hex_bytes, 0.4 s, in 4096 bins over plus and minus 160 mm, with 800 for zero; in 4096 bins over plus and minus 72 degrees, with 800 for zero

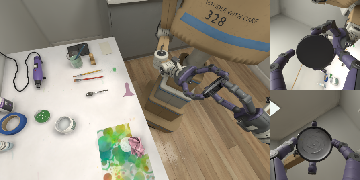R 254 302 180, 25 -64 -72, -68 41 -61, 77, tips 0 -48 146, 0 45 146. L 265 297 170, -69 -8 72, 26 90 34, 92, tips 0 55 146, 0 -54 146. Camera 718, 8 89 46, 100 -9 0

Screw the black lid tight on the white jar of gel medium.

8008008008008008008238008008008008008008008008008008008005AA8007D080080084B7FF
